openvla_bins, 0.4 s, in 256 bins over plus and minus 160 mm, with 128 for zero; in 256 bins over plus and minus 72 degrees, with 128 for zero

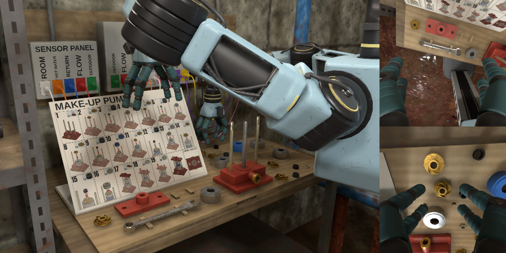R 80 40 1212, 0 96 28, 84 -15 53, 49, tips 19 -33 131, 19 32 131, -19 32 131, -19 -32 131. L -84 -64 779, 0 96 28, 65 -21 73, 112, tips 19 66 131, 19 -66 131, -19 -66 131, -19 66 131. Base. Camera 464, 0 -96 -28

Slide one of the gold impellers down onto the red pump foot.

127 132 129 128 122 126 112 128 128 128 128 128 128 128 128 128 128 128 128 128 128 128 128 128 128 255 128 128 128 128 128 128 128 128 128 128 128 128 128 128 128
